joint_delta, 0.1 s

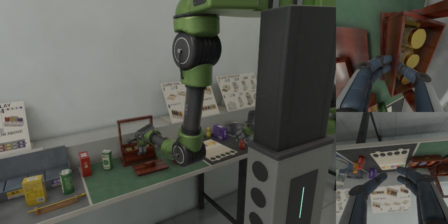R joints -44 -43 136 -57 -92 -35, 328 -201 166, 70 4 -71, -6 100 0, 20, tips 0 -19 146, 12 18 147, -12 18 147. L joints 8 2 90 18 -27 160, 634 273 75, 44 -1 -90, 90 -2 44, 1, tips 0 11 144, 12 -7 146, -12 -7 146. Torso joints 705. Base. Camera -577 626 664, 88 -39 -27, -42 -91 -4

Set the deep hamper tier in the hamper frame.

R501500500500501499501t500500499i500500500m500501500 L500499497505509495499t500472484i500522487m500520489 B500500500
